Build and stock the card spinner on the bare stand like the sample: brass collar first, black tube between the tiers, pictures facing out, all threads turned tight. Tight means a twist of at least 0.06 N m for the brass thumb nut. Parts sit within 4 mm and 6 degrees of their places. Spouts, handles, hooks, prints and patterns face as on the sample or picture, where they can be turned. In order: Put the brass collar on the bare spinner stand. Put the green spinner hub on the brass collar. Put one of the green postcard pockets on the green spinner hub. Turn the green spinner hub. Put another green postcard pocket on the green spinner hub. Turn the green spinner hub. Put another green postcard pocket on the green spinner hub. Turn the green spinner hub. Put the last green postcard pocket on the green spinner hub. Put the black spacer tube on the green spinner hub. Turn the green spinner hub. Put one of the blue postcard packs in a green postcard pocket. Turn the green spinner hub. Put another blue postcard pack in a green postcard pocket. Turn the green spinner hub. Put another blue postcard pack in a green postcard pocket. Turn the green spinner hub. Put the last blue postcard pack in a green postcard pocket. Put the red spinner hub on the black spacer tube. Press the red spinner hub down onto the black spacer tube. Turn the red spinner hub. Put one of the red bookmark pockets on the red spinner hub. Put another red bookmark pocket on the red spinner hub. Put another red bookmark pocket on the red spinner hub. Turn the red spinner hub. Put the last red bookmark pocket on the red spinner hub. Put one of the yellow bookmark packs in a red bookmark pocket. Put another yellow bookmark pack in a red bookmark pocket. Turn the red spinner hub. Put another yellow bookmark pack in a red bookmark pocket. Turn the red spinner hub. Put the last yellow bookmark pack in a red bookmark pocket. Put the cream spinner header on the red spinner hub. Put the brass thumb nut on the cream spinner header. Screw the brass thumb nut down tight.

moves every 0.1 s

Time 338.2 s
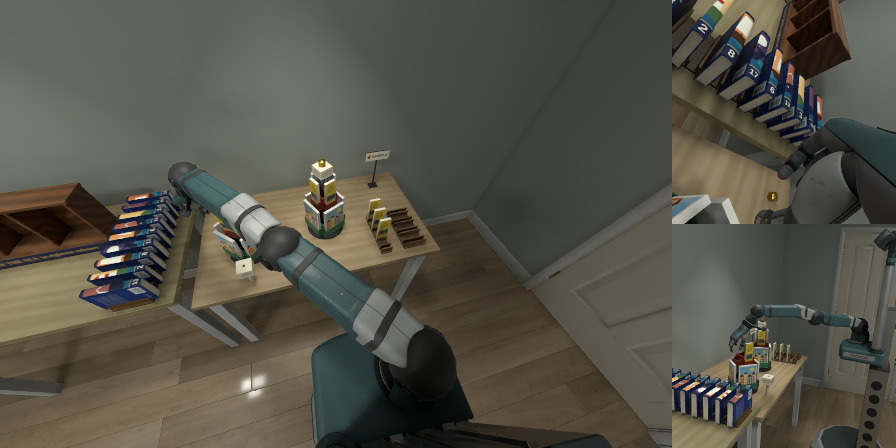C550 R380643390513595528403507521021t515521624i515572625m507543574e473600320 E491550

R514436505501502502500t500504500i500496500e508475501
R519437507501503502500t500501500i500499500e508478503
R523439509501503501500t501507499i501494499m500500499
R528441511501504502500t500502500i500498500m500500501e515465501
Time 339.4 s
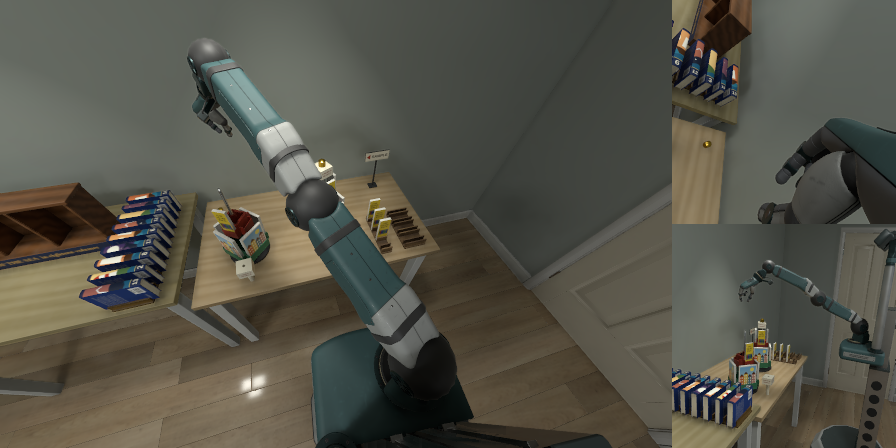C550 R420582414512595530411497546013t515527624i516567625m506543575e492574328 E491550

R557493536502510502500e536460495
R560501531502510502500e537459490
R560509528502510502500e535465489
R560516524502510501500e534468487
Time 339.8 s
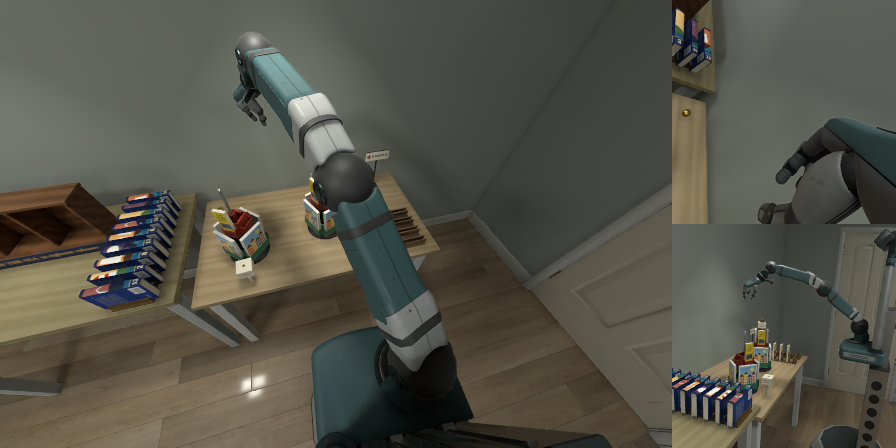C550 R444582427514594531419493558013t515527624i516567625m506543575e507558325 E491550

R561520519502510501500e531472486
R561525513502510501500e529475484
R560529508502509501500e527479484
R559532502502509501500
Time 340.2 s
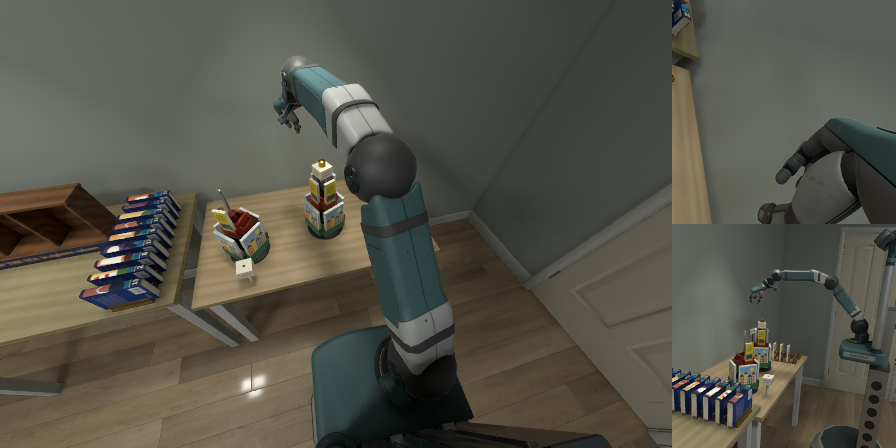C550 R468592433517593531428489569013t515527624i516567625m506543575e519548319 E491550

R558534498502509501500
R557536493502509501500
R555538489501508500500
R553538485501508500500
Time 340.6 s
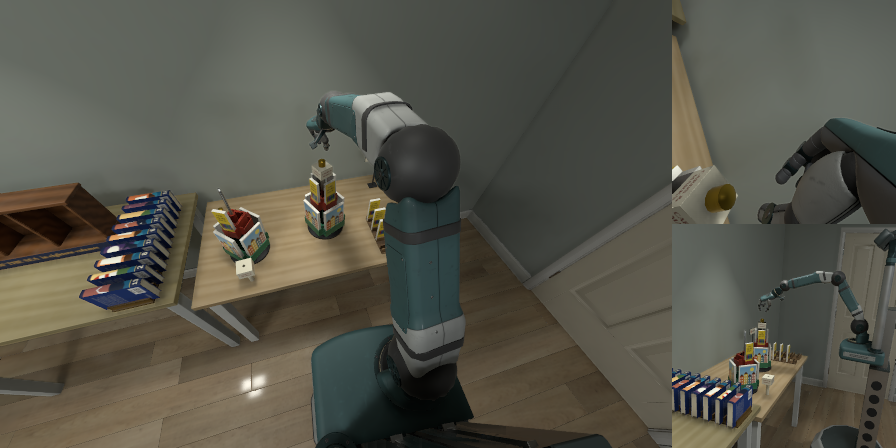C550 R492607431519593532438486577013t515527624i516567625m506543575e528541312 E491550

R552538482501508500500
R551539479502508500500
R549539476502508500500
R548539473501508501500
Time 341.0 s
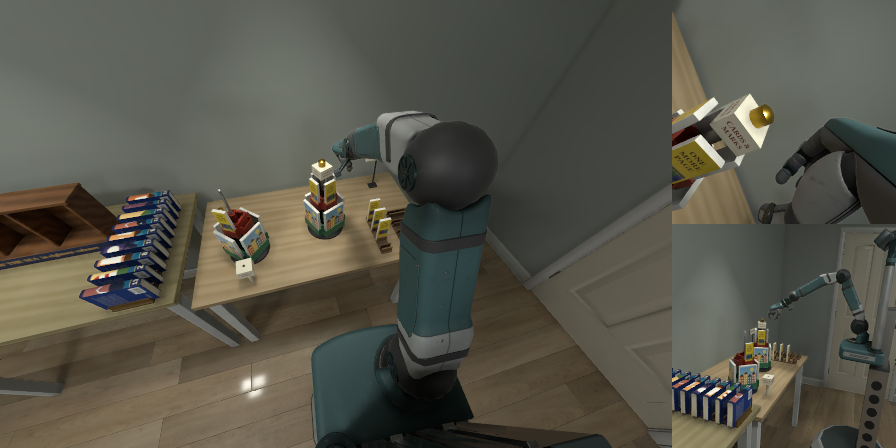C550 R512623423522592533447483583013t515527624i516567625m506543575e534538306 E491550

R546539470501508500500
R545539469502508500500
R544539468502508500500
R543540468502509500500
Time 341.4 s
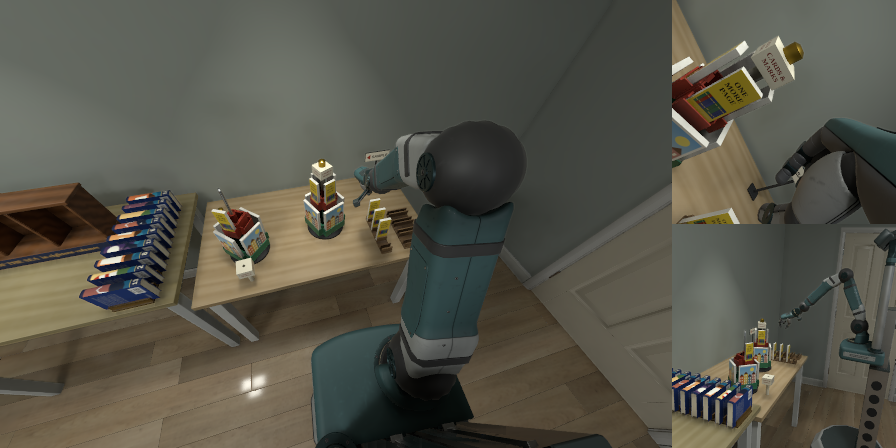C550 R531639410525591532457480588013t515527624i516567625m506543575e538536304 E491550

R543541470503509500500
R542544478503510500500
R541546489503509500500
R534542504503508500500
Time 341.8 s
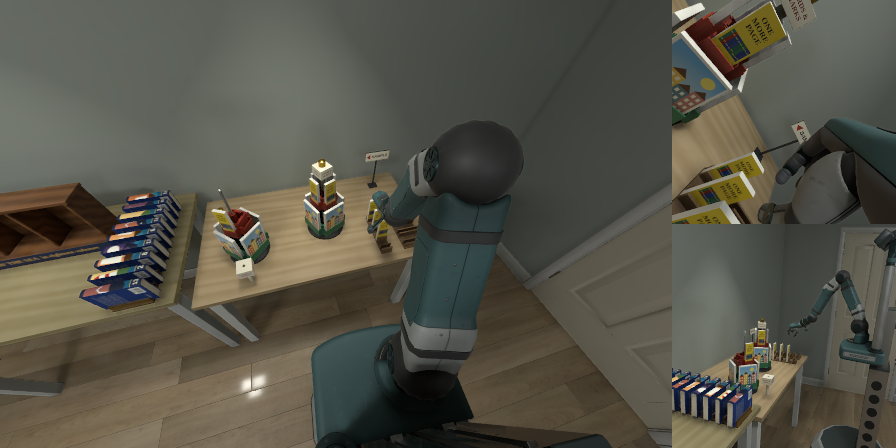C550 R548657401528590533470476592013t515527624i516567625m506543575e543540312 E491550

R525535516503505500500
R516525518502503500500
R509516514
R505507507
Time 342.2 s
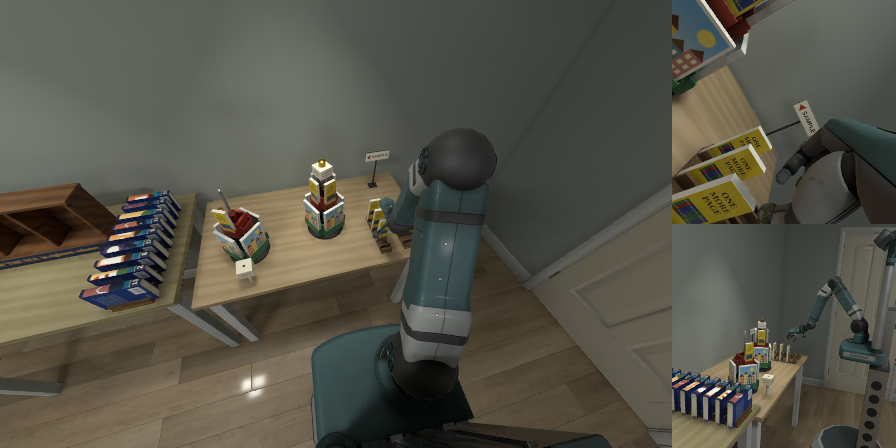C550 R555669407530589534475473593013t515527624i516567625m506543575e546549325 E491550

hold
hold
hold
R498508504
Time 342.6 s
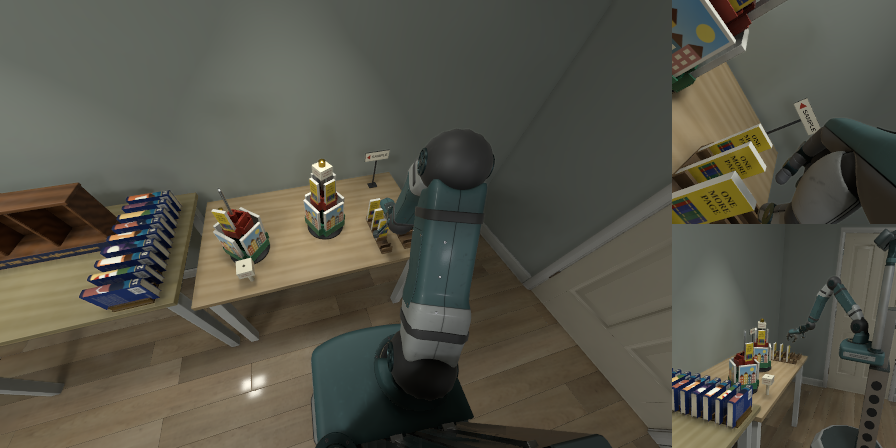C550 R555670408530589534475473593013t515527624i516567625m506543575e547549326 E491550

R495517508501499500500
R495522508
R497522505501499499500
R498520502
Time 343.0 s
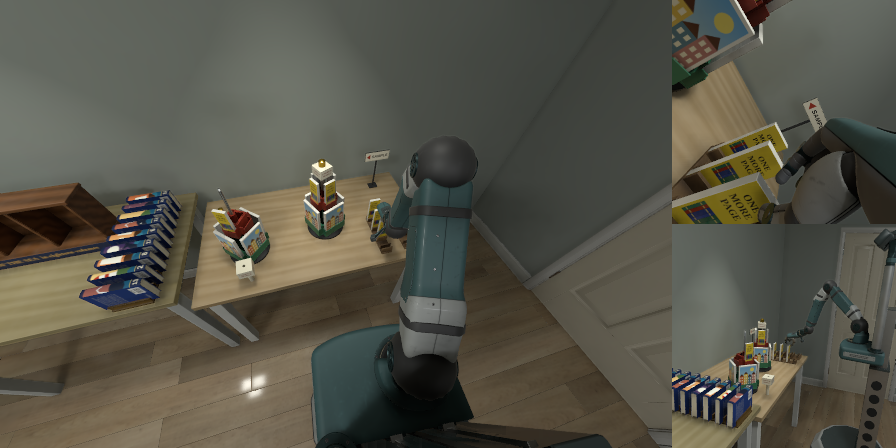C550 R554679410530588536473472592013t515527624i516567625m506543575e546556332 E491550

R499516501
R499509500
hold
hold
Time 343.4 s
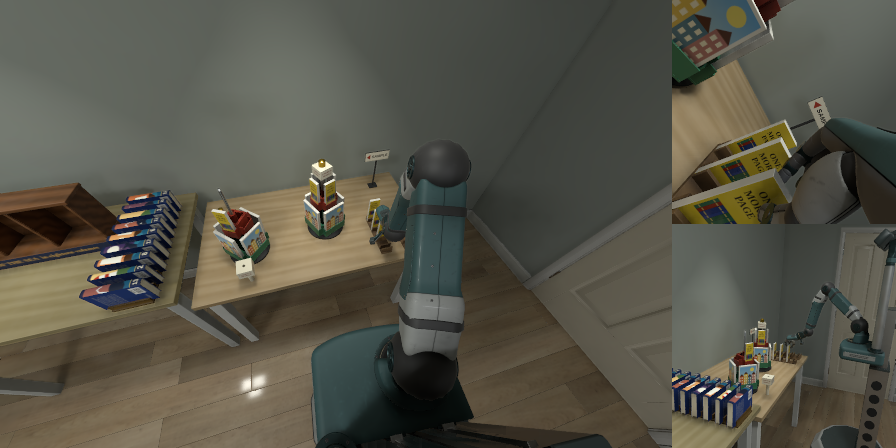C550 R554682411530588536473472592013t515527624i516567625m506543575e547559335 E491550

R500500500
Rt500504500i500497500
hold
Rt500504500
Rt500504500i500497500
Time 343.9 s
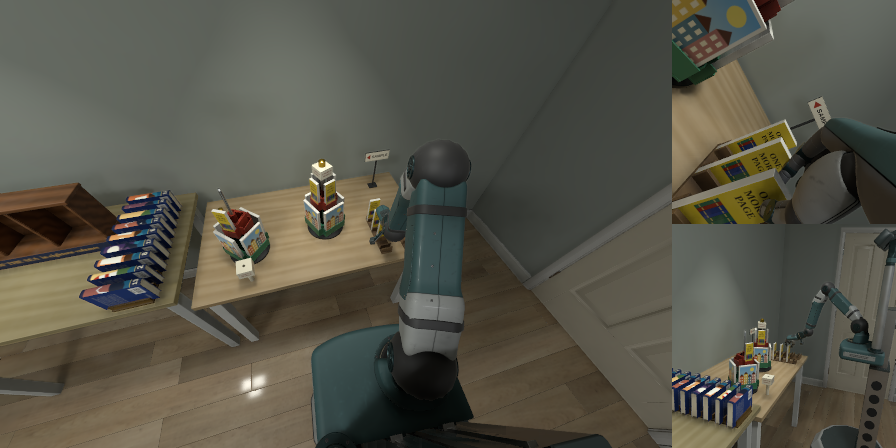C550 R554682411530588536473472592008t515531624i516564625m506543575e547559335 E491550

hold
Rt500503500i500497500
Rt500504500i500497500
Ri500497500
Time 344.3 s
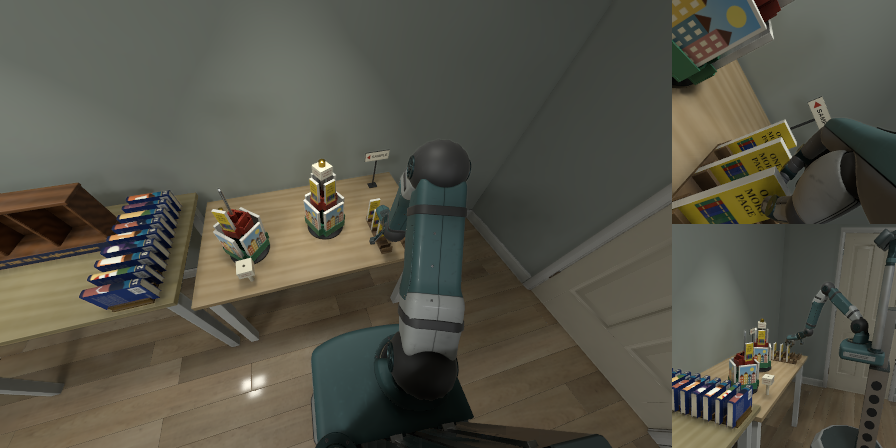C550 R554682411530588536473472592002t515535624i516561625m506543575e547559335 E491550

Rt500504500i500496500
Rt500503499i500497499m500500499
Rt500508497i501492497m500500497
Rt501514495i502487495
R500498500t501514495i502487495m500500497
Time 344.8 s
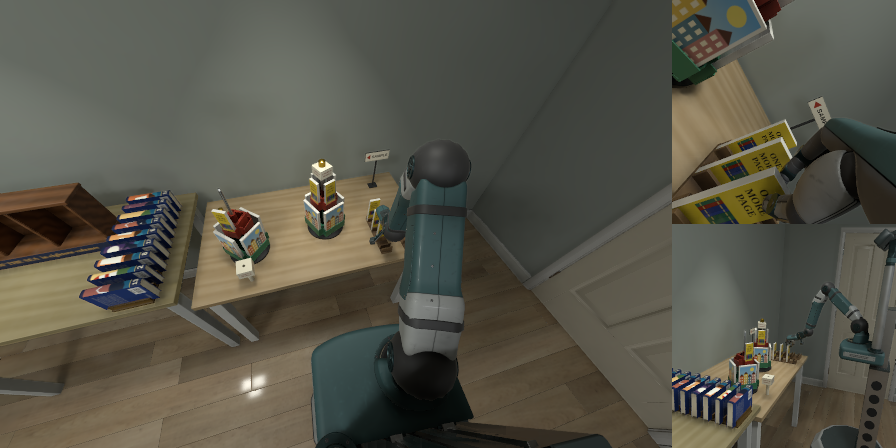C550 R554682411530588536473472592000t515536624i516559625m506543572e547559335 E491550

R500488500t501515495i502487495m500500497
R498476500500500500500m500500497
R486464500500497500500t502514495m500500497
R471457500500494499500m500500497
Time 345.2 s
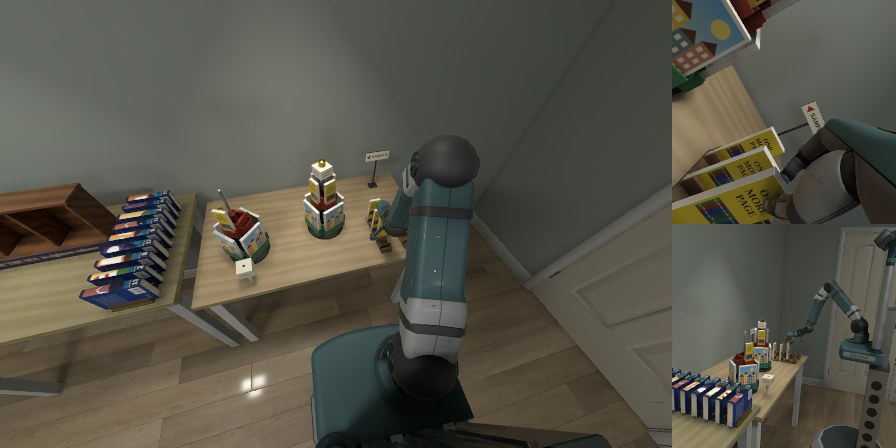C550 R551673411529588536471472592000t515537624i516559625m506544569e545553329 E491550

R456460498501490499500
R446466495501488499500m500500497
R441472491501486499500
R439475487501486498500i502488496m500500497
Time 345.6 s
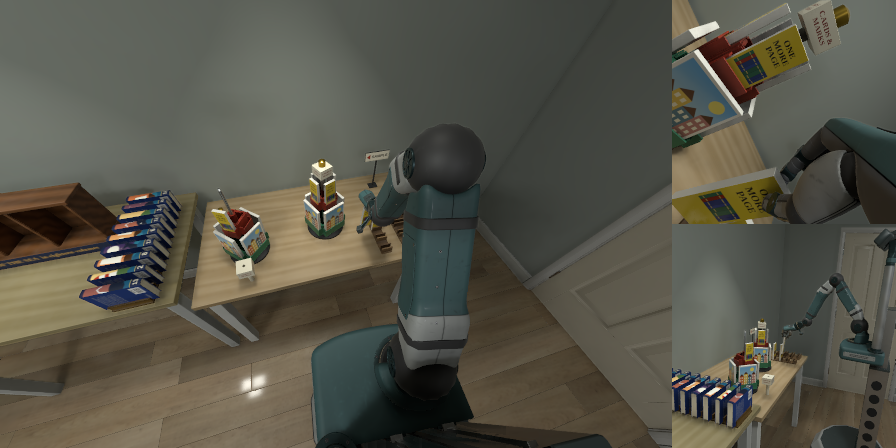C550 R531658409525587542456472585000t516537624i516558624m507544565e537544318 E491550

R438479482501485499500
R437482480501485499500
R437484478502485499500t501514495m500501499
R437486477502485499500
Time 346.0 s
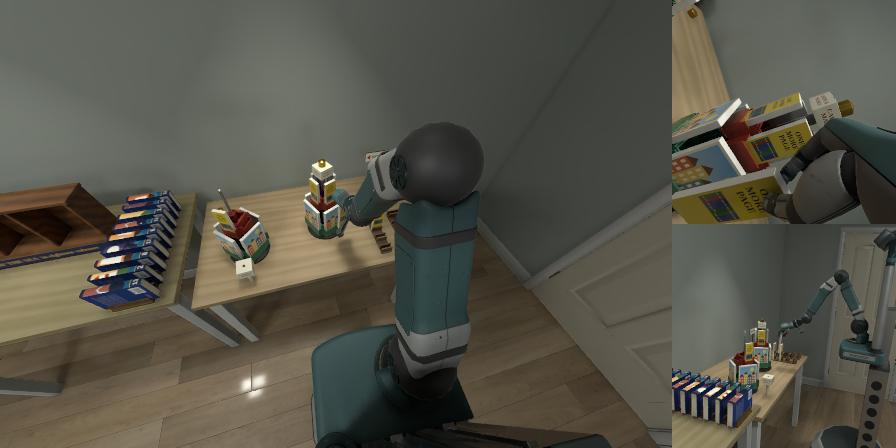C550 R506650401518586548439471574000t516537624i516559625m507544563e531539308 E491550

R436488476502484499500
R435490477501484499500
R434490480501484499500
R433490483502485499500
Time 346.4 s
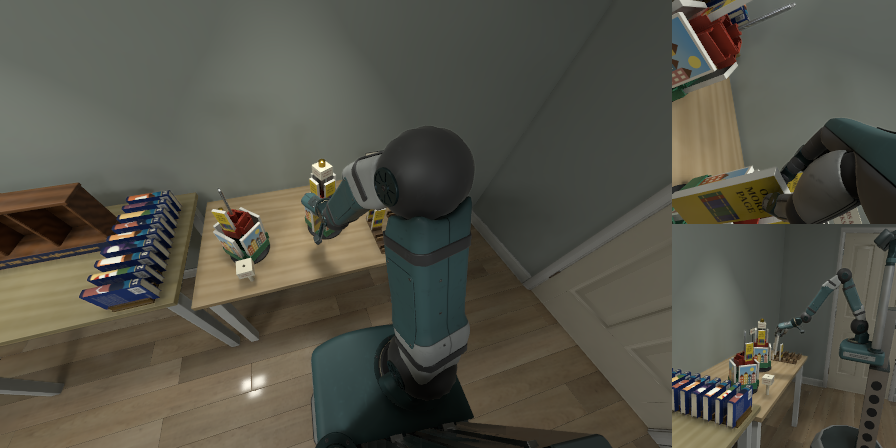C550 R480645392508584553423471557000t516537624i516559625m507545563e525537302 E491550

R433489487502486500500
R432488490502486500500
R433487493502487500500
R433486495502488500500
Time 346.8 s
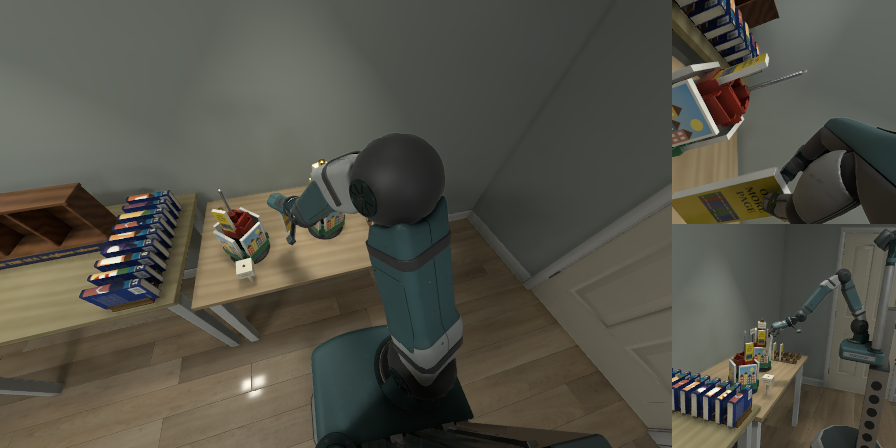C550 R453640388499583556413471541000t516537624i516559625m507545563e518539302 E491550

R433484497502489500500
R435482499502490500500
R443483499501492500500
R452484499501493500500
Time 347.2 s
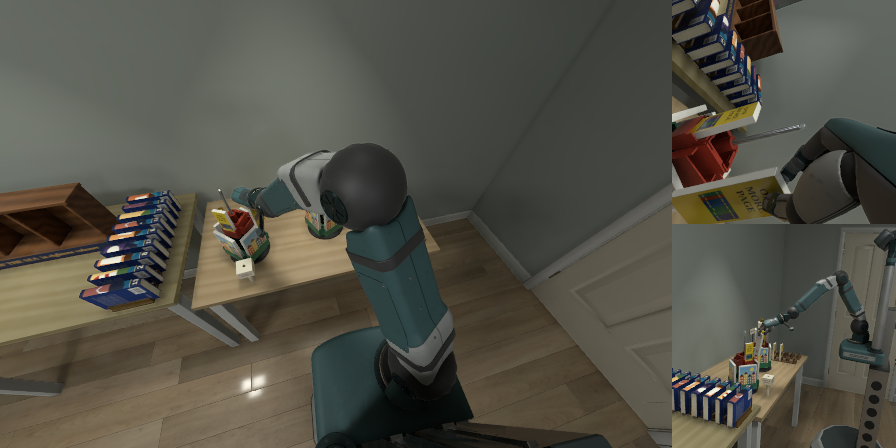C550 R428633387491581557408471528000t516537624i516559625m507545563e509542303 E491550

R465488499501495501500
R477492498501497501500
R488495499
hold
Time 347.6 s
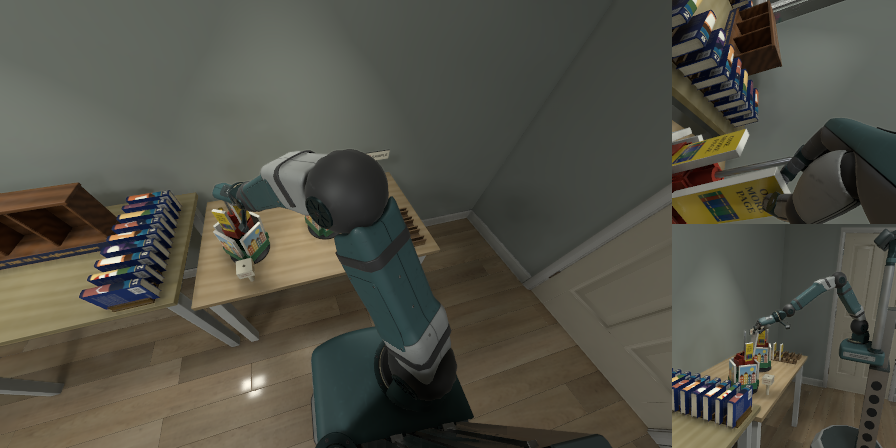C550 R417629387488581558407470523000t516537624i516559625m507545563e505544304 E491550

hold
hold
hold
hold
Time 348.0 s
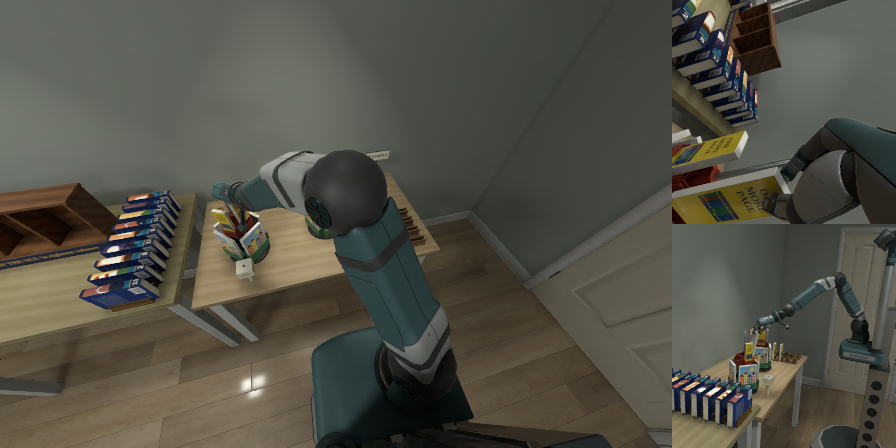C550 R417629387488581558407470523000t516537624i516559625m507545563e505545304 E491550

R497501502499500498500
R494501505497500497500
R492502506497500496500
R493502506497500496500
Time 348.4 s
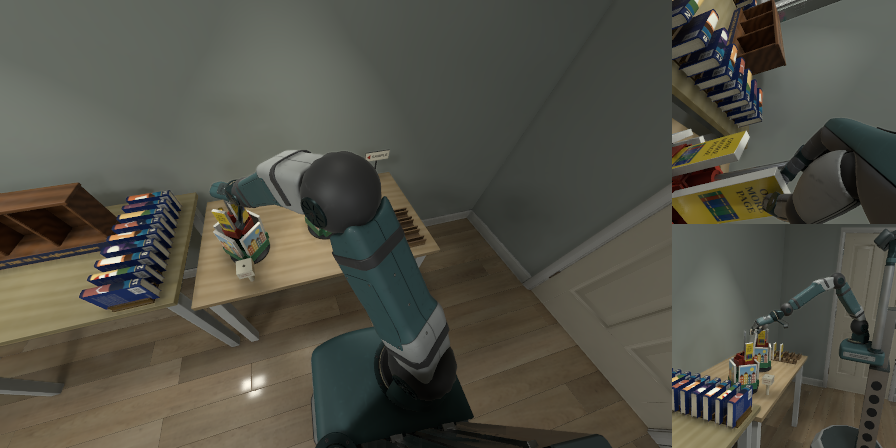C550 R415630389491583555406474523000t516537624i516559625m507545563e504546305 E491550

R495504504
R497505503499500499500
R499504499
R499502497
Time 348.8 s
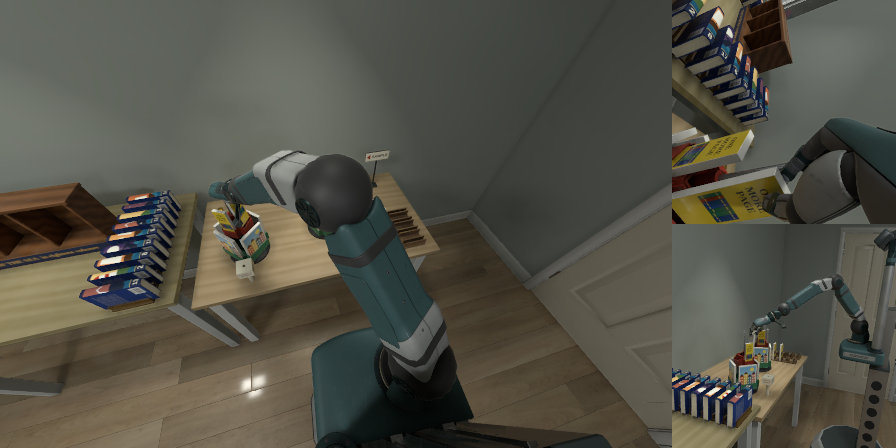C550 R413632390493584553406477523000t516537624i516559625m507545563e502548307 E491550

R500504498
R500506500499500500500
R500505501
hold
